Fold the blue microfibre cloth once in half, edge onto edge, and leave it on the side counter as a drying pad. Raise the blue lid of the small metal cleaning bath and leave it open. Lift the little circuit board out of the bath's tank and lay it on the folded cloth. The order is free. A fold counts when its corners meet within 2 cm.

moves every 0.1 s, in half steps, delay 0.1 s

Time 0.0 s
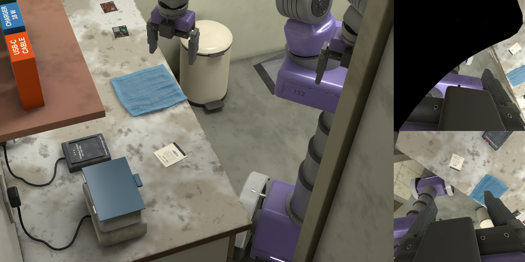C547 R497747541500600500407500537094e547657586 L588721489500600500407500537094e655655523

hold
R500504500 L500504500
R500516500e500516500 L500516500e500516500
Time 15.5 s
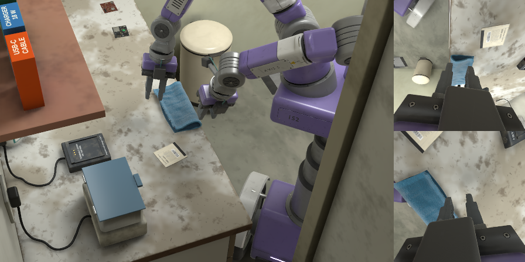C547 R482813569484596479402483497027e530692589 L522803545478594524405485471027e600712519

R505498446482522509500 L565476470493506494500e547462481
R504500460487514505500 L547482479495504495500
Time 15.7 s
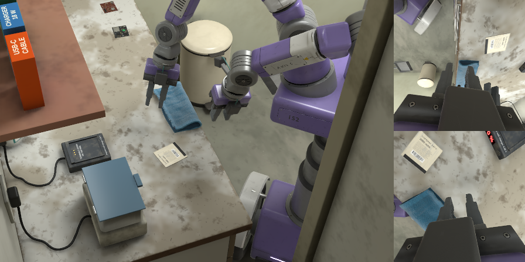C547 R483813562478593472403479508027e530693591 L531799540481596522404487474027e606706517

R503500466489512504500 L536486483497504495500
R502500468489512504500e489522555 L534486482496502497500
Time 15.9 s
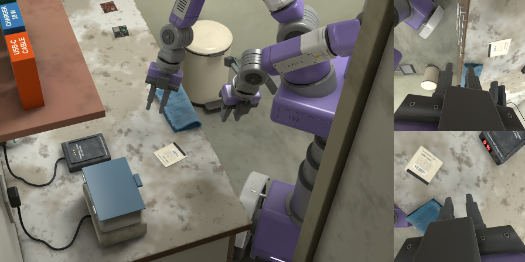C547 R483813557474592469404478515027e530694594 L536797538483596520404488476027e610703515

R504498462489514506500e483536574 L545484481495502497500
R502496451484518507500e478552579 L558478475493504494500
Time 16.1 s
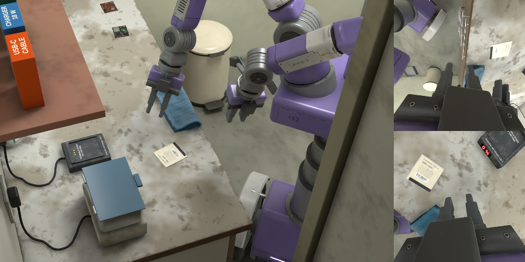C547 R484813554471590467405477520027e529696599 L540796536484597519403488477027e613701515

R502494441480520508500e471566574 L570474469493506494500
R501494433477524512500e463580564 L579472465493508494500
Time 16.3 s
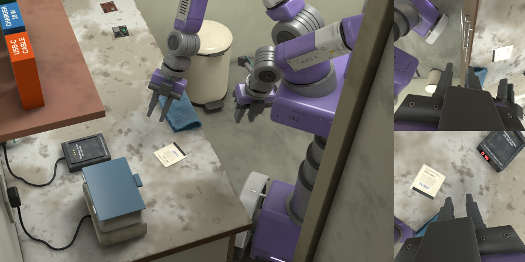C547 R484813549467588465407476528027e527701608 L546794534486597517403489478027e618697514

R504492429475526511500e456592548 L583472464491508492500
R505494427475526511500e450596527 L587472465491506492500
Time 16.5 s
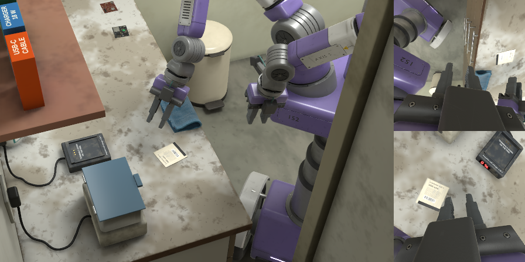C547 R484812542460583461411475538027e523709615 L554791530488598515402490481027e625693513

R504494429475528511500e447598501 L586472466491506492500
R506496430477528512500e446598485 L586474466491508492500
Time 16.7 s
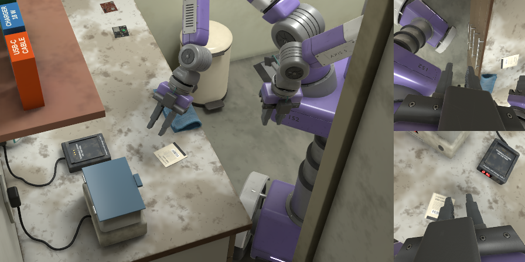C547 R485811535453578458416476549027e518719618 L564787526490599512402492484027e632689514

R506496432478526510500e450594465 L586472466491508494500
R505498434478526510500e453590450 L588472467491506494500
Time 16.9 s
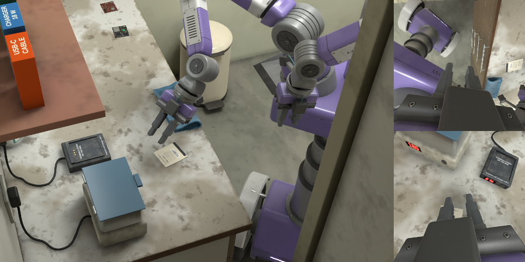C547 R485811529447573457421477557027e512730616 L571785523493599509401494486027e640686515

R503498433477528512500e456588434 L586472466491506492500
R503500433477528512500e464588427 L578476469493506493500
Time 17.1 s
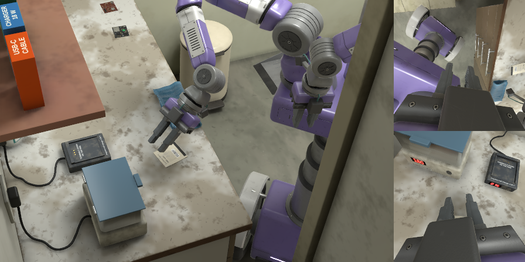C547 R486811520439566456430480568027e507740611 L583781519495600505401495490027e649683517

R501502435478526510500e474580419 L567480473495506495500
R501502435478526510500e480572416 L551484482495504495500
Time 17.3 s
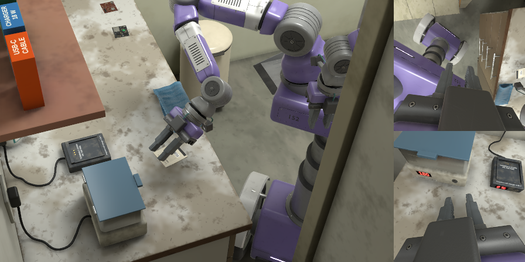C547 R486811512432560458438484577027e502749603 L591779515497600503400498492027e657681519

R503500435478526510500e490570408 L533488488
R502506441480526510500 L516496493498502498500
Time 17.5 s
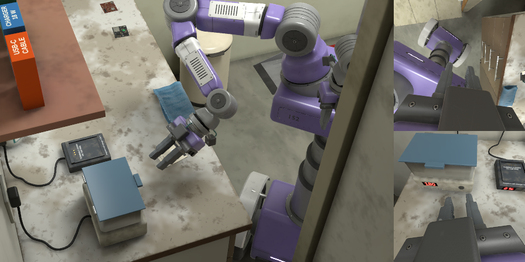C547 R486810505426554460446489584027e500757594 L597777513499600501400499494027e662680522

R501502447482522511500 L503498496
R502506462486516507500 L500502500
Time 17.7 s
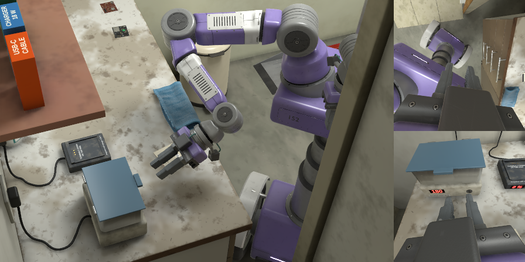C547 R487811499420548463455494589027e500764584 L599776512499600500400499494027e664680523

R501504476489510504500
R500500488
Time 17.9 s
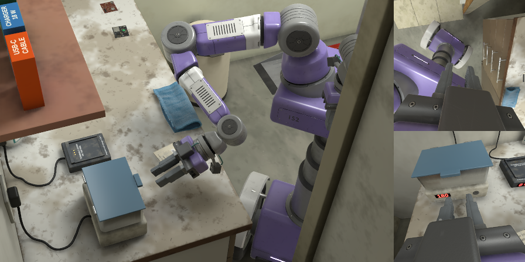C547 R487812494417544466461498592027e500768578 L599776512500600500400500494027e663680523

R501500496498502500500
hold
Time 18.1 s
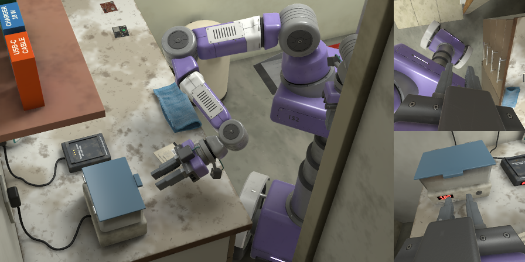C547 R487812492416542467463500593027e501769576 L599776512500600500400500494027e663680523

hold
R483500493
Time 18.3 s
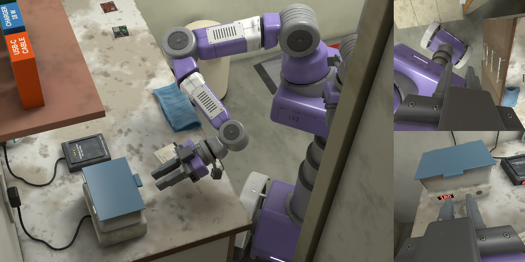C547 R487812492416542467464500593027e501770575 L599776512500600500400500494027e663680523

R465498483e500498502
R457498479e500498498
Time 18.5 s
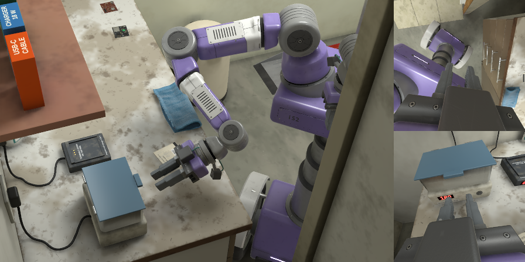C547 R486812492416542467464500593027e501769575 L599776512500600500400500494027e663680523

R459494481e498490500
R472476486502500498500e496478499
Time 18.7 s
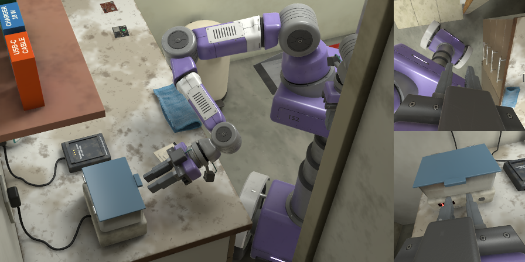C547 R481812489416542467464500593027e501769575 L599776512500600500400500494027e663680522

R486456491503500496500e495472503
R489444494504500493500e495460505
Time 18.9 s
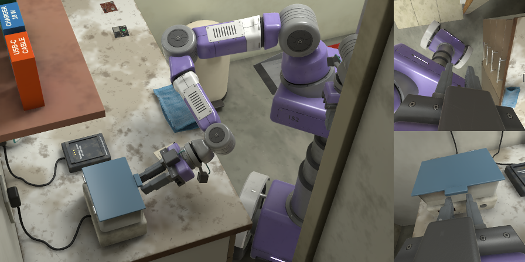C547 R478810488416543467464500593027e500767575 L599776512500600500400500494027e663680523

R481440494505500487500e497458505
R467438489506500483500 Le498500500
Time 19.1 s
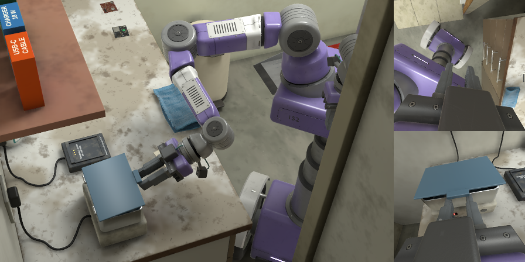C547 R477804487417545468464500593027e500763575 L599776512500600500400500494027e663680523

R457440483508500481500
R447444479508500481500
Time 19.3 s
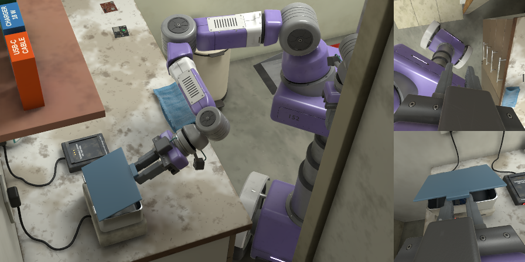C547 R473797486420551469464500593027e500759576 L599776512500600500400500494027e663679522

R440444476506500481500
R436458475508498479500
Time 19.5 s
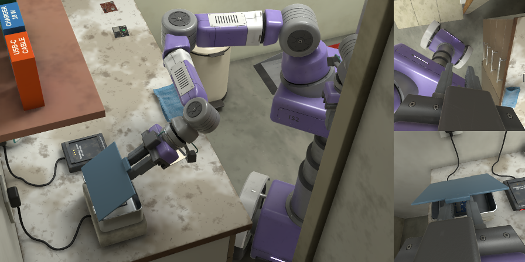C547 R468791484424558471464500593027e500754575 L599776512500600500400500494027e663680523

R436468475508498479500
R440480476508500479500e508492461
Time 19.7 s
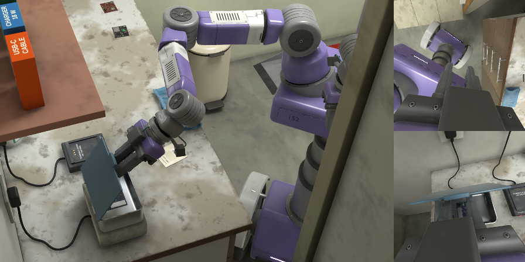C547 R461786481429565472464500593027e500750572 L599776512500600500400500494027e663680523

R445490479506500483500
R455500483505500487500
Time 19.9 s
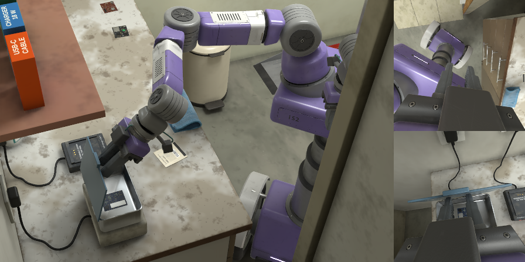C547 R454783478434571474463500593027e501748568 L599776512500600500400500494027e663680523

R468500487504500489500
R498502500504500491500
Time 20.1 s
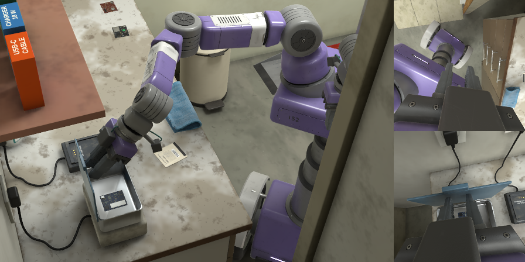C547 R449783477438575476463500593027e502748563 L599776512500600500400500494027e663680523

R530502512504500491500
R552508523507500487500
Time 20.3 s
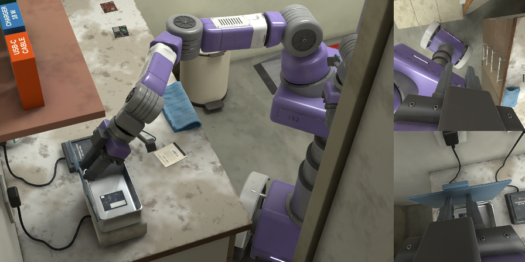C547 R448783476441578477463500593027e503748561 L599776512500600500400500494027e663680523

R562516527508500481500
R553530521509502477500e497512505
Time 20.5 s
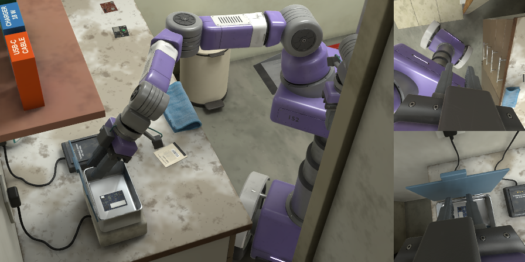C547 R454784478445581478463500593027e502747563 L599776512500600500400500494027e663680523

R538542516511502474500
R525550509512500472500
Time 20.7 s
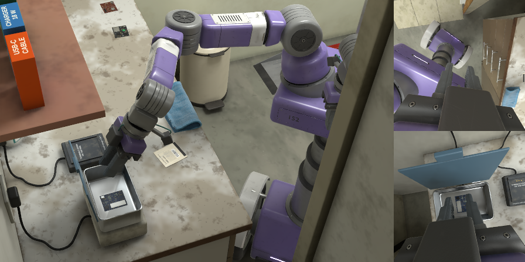C547 R460787481452585481464500593027e502748565 L599776512500600500400500494027e663680523

R517548507509500473500
R513538505508500479500
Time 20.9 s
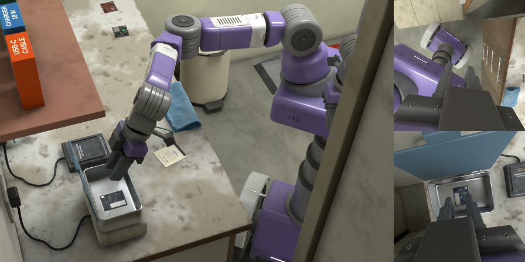C547 R462792482461591485464500593027e502750563 L599776512500600500400500494027e663680523

R509526504505500487500
R506514501
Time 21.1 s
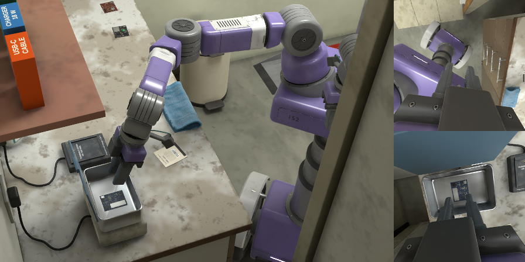C547 R464796483469594488464500593027e502752561 L599776512500600500400500494027e663680523

R500504500500500498500
hold
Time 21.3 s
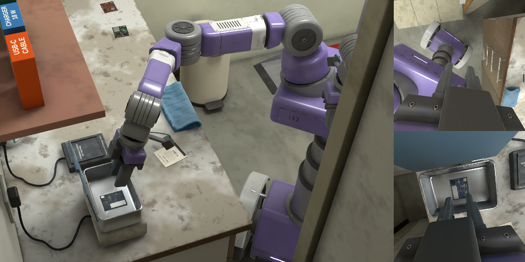C547 R465798483471595488464500593027e502752561 L599776512500600500400500494027e663680523

R500500500
R500502500
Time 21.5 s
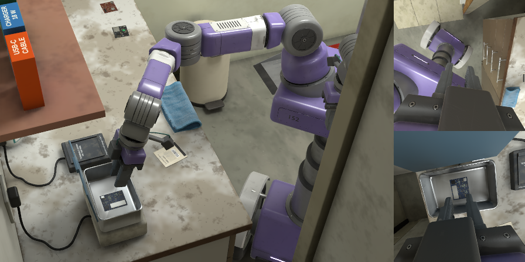C547 R465798483471595489463500593027e502752560 L599776512500600500400500494027e663680523

R494516491
R490532478500500498500
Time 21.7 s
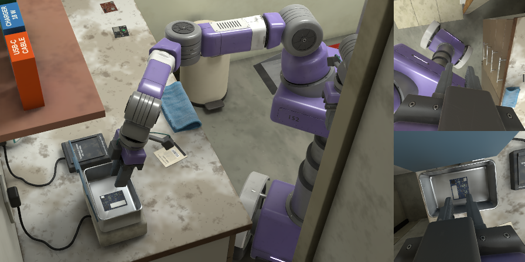C547 R465798483471595489463500593027e502752561 L599776512500600500400500494027e663680523

R489550473
R490560478502500498500
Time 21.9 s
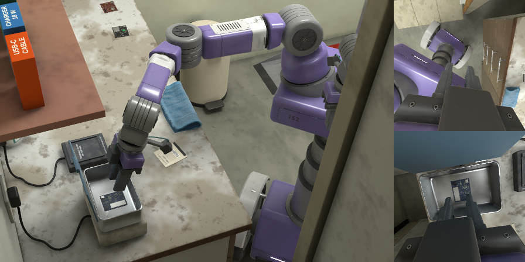C547 R464802480472595489463500593027e503754558 L599776512500600500400500494027e663680523

R494558489
R499550496e504534493
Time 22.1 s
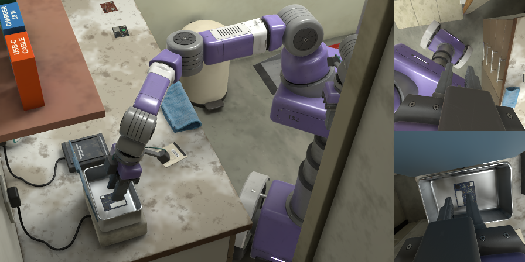C547 R462808478473596490463500593027e504757554 L599776512500600500400500494027e663680523

R500536500e502528502
R500526500
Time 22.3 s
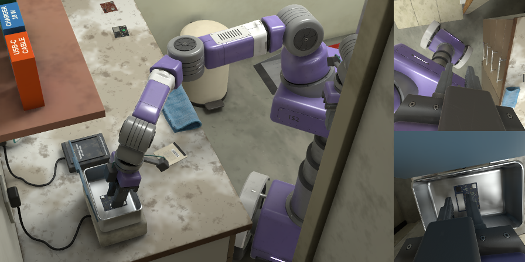C547 R462814477473596490463499593027e505760553 L599776512500600500400500494027e663680523

R500512500
hold
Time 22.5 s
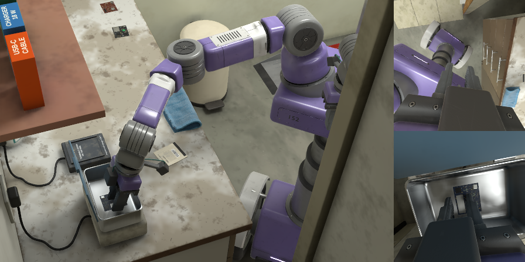C547 R462816477473596490463500593027e505762553 L599776512500600500400500494027e663680523

hold
R500504500500500500495
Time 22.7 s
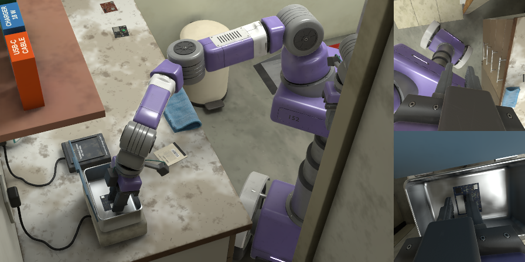C547 R462817477473596490463499593027e505762553 L599776512500600500400500494027e663680523

hold
hold
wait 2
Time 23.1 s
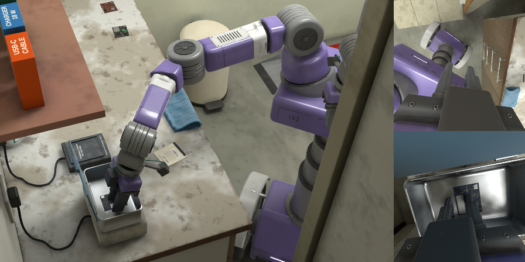C547 R462817477472596490463499593027e505762553 L599776512500600500400500494027e663680523

R500504498498500500495
hold
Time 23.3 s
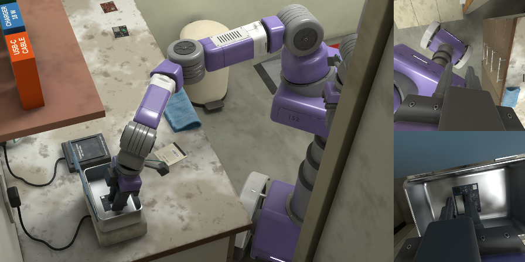C547 R462817477472596490463499593022e505762553 L599776512500600500400500494027e663680523

R500504500500500498495
hold
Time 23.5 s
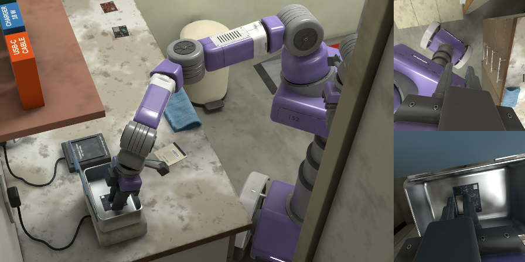C547 R462817477472595489463500593018e505762554 L599776512500600500400500494027e663680523

R500504500500500500496
hold
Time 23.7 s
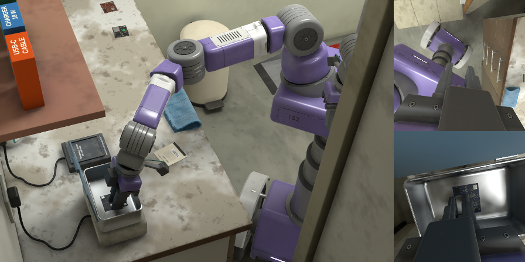C547 R462817477473596490463500593014e505762553 L599776512500600500400500494027e663680523

R500504500500500500496
R500504500500500500504
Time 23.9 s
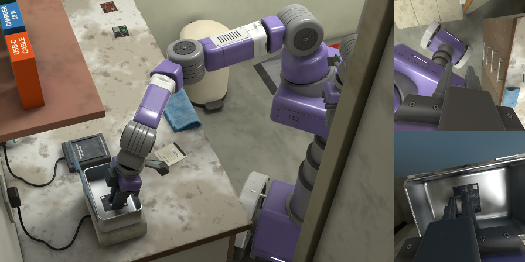C547 R462817477472596489463500593013e505762554 L599776512500600500400500494027e663680523

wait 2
R500482500
R502456500
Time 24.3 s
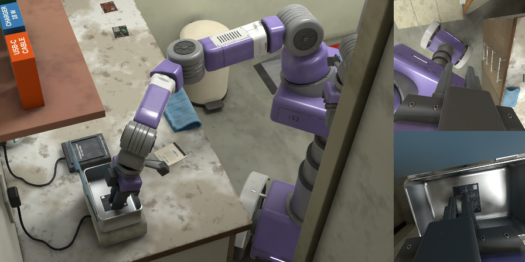C547 R462817477472596489463500593013e505762554 L599776512500600500400500494027e663680523

R502430500
R505420505
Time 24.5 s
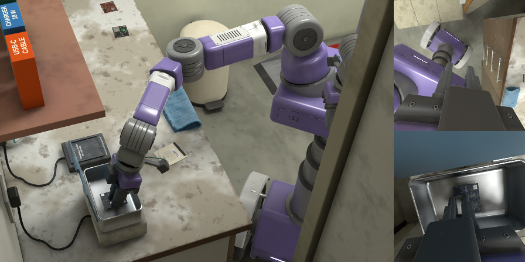C547 R462812477472596489463500593013e505760554 L599776512500600500400500494027e663680523

R511422518
R517432538
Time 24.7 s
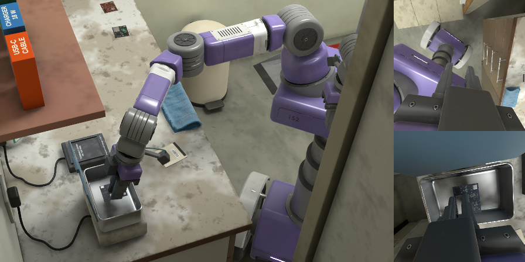C547 R463804478472595489463500593013e504755554 L599776512500600500400500494027e663680523

R525458568e480486578
R535484591e478502600
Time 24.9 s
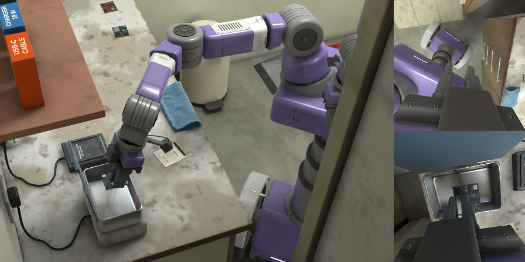C547 R465796481472595489463500593013e503751559 L599776512500600500400500494027e663680523

R539500602
R539504602
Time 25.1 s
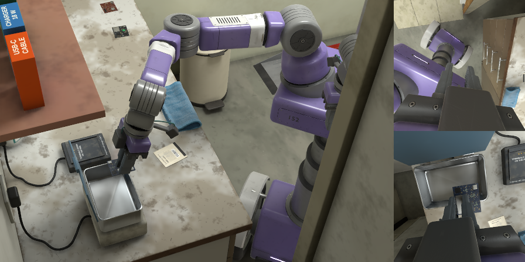C547 R468794491472595489463500593013e501751569 L599776512500600500400500494027e663680523

R541512602e500502608
R539514602e508506604
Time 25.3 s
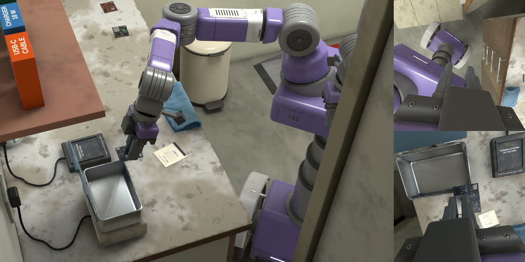C547 R471794499472595489463500593013e500750582 L599776512500600500400500494027e663679522

R539520602e514510601
R537522599e521516600
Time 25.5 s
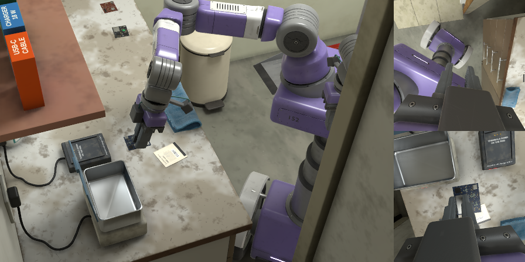C547 R477796513472595489463500593013e500751593 L599776512500600500400500494027e663680523

R537528599e528520602
R537532599e537516601
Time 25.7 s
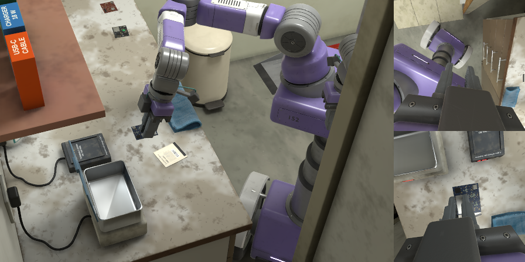C547 R481798524472595489463500593013e502752604 L599776512500600500400500494027e663680523

R537534597e543518599
R535534597e552516594
